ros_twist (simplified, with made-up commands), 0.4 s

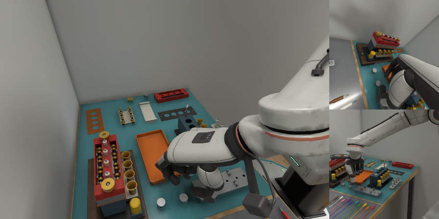R 620 218 47, -1 0 -100, 76 -65 0, 16, tips 24 40 155, 24 94 157, 9 62 105, -14 58 94, -31 55 85. Base. Camera 713 451 462, -13 -80 -59, -99 15 1

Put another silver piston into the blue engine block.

twist: {linear: {x: 0.008, y: 0.012, z: -0.036}, angular: {x: 0.00, y: -0.01, z: -0.02}}
gripper: {position: 0.017}
thumb: {thumb_x: 0.000, thumb_y: 0.000, thumb_z: 0.000}
index: {index_x: 0.000, index_y: 0.000, index_z: 0.000}
middle: {middle_x: 0.000, middle_y: 0.000, middle_z: 0.000}
ring: {ring_x: 0.000, ring_y: 0.000, ring_z: 0.000}
little: {little_x: 0.000, little_y: 0.000, little_z: 0.000}
cmd_vel: {linear: {x: 0.000, y: 0.000}, angular: {z: 0.000}}
